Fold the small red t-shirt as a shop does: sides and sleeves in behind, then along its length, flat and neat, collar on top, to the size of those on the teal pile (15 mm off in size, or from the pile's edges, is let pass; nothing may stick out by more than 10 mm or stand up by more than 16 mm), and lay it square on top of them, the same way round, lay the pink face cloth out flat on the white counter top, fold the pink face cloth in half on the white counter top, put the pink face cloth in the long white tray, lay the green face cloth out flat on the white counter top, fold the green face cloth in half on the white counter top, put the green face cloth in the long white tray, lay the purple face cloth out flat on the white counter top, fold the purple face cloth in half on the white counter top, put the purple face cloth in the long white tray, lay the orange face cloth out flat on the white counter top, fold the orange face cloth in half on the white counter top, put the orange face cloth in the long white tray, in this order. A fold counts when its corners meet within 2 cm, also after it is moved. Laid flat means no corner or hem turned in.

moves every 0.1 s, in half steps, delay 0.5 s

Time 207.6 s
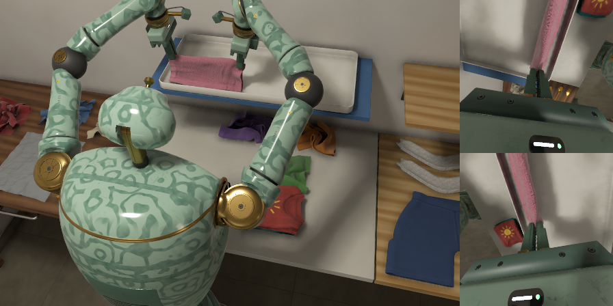C548 R501697517489599513526490596004e536666448 L449696530516599505477509403004e384672492

R505522525 L505522525
R506522523500500500500 L506522523
R506524523 L506524523500500500500
R506524523 L506526523
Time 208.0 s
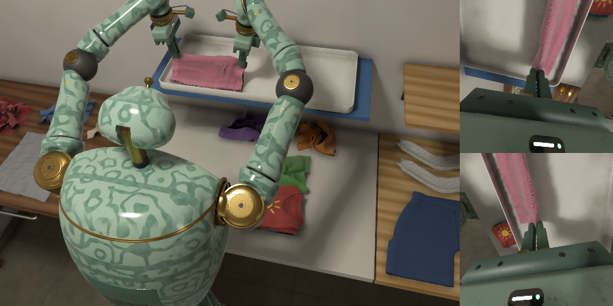C548 R502701523488599510526494596004e530668452 L451700536515599503476506403004e391675493

R506526523 L504528520
R506528521 L505528518
R505528518502500501500 L505526518502500499500
R504526516502500499500 L503526518
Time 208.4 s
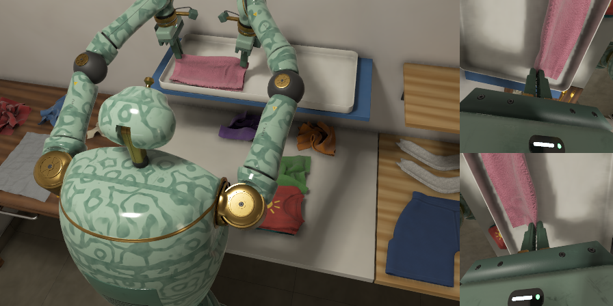C548 R503706528488599509526494596004e527671456 L452705542515599502476506403004e397678493

R503514509502500499500 L502516509
R501506502 L501506502502500501500
hold
L499498498
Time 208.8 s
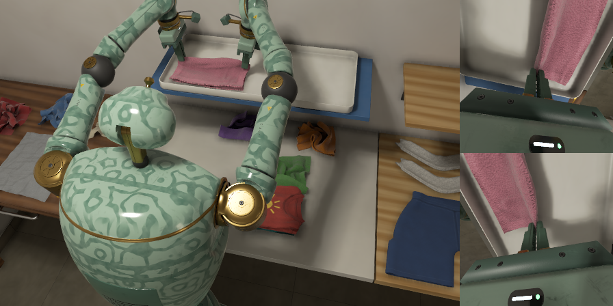C548 R505712533488599509526494596004e524675459 L453711546515599502476506403004e400681494

hold
hold
R502496507504500499513 L502496507502498499513
R504494514509502498518 L504494514507498498518
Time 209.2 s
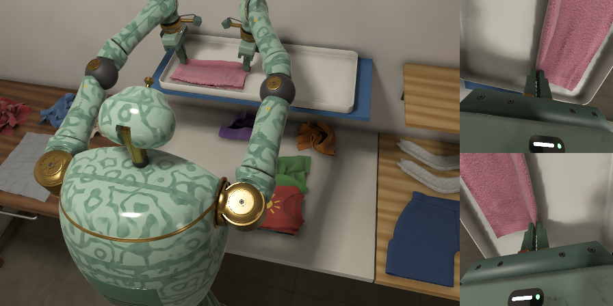C548 R505715535489599510526493596004e524677460 L453714548515599504476507403004e401683494

R504494514511502497500 L504492514511498497500
R503492511514502496500 L503492511516498496500
R503492511516502496500 L501494511518498495500
R503494511516502496500 L501496511516498494500e467498507
